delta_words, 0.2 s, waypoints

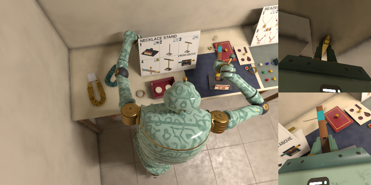R 550 1133 627, 14 67 73, 98 1 -20, 26. L 50 1272 828, 56 83 8, -16 1 99, 15. Base. Camera 2109, 0 94 33, 100 0 0

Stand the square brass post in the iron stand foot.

R right 0 close 26 L left 24 near 4 tipaway 0 close 15 B500500500
